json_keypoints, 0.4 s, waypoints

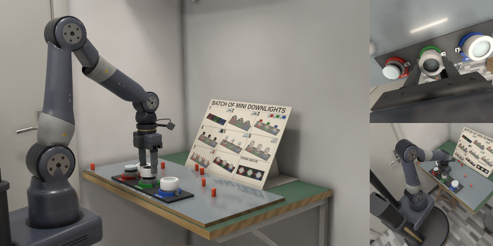R 380 -81 79, 0 0 -100, -26 -97 0, 57. Base. Camera -649 -1051 453, 78 61 -16, 61 -79 -3
{"arm": {"points": [380.1, -81.3, 198.7, 390.5, -44.0, 78.7, 370.1, -118.7, 78.7]}, "base": [0.0, 0.0, 0.000]}

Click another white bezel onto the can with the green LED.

{"arm": {"points": [379.9, -81.0, 180.7, 389.0, -48.1, 60.7, 371.2, -113.7, 60.6]}, "base": [-0.1, -0.2, 0.000]}
